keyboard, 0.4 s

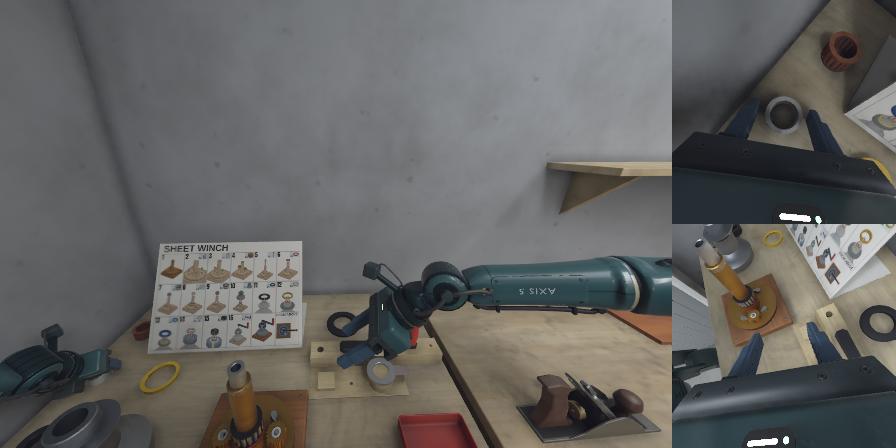R 22 354 323, -70 70 11, 16 0 99, 62. L -587 525 396, -30 77 57, 88 -1 47, 66. Base. Head -18 19. Camera 543, 0 33 94, 100 0 0

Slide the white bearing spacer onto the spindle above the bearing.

L> x38
